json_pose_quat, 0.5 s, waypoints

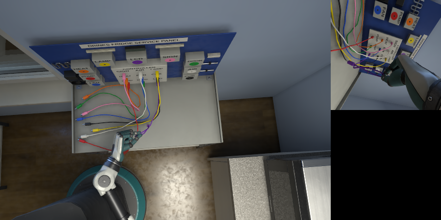R 306 -423 199, 14 -93 -34, 98 9 17, 0, tips 16 41 124, 17 51 125, 6 45 63, -10 43 56, -22 42 51. Base. Camera 185 -498 1270, 17 -5 -98, -30 -95 0
{"arm": {"position": [0.306, -0.423, 0.199], "rotation": [0.468, 0.585, 0.571, -0.334], "gripper": 0.000, "thumb": [0.016, 0.041, 0.124], "index": [0.017, 0.051, 0.125], "middle": [0.006, 0.045, 0.063], "ring": [-0.010, 0.043, 0.056], "little": [-0.022, 0.042, 0.051]}, "base": [0.000, 0.000, 0.000]}

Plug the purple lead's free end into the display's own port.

{"arm": {"position": [0.304, -0.427, 0.198], "rotation": [0.466, 0.588, 0.569, -0.336], "thumb": [0.017, 0.062, 0.115], "index": [0.020, 0.030, 0.116], "middle": [0.007, 0.045, 0.063], "ring": [-0.010, 0.044, 0.056]}}
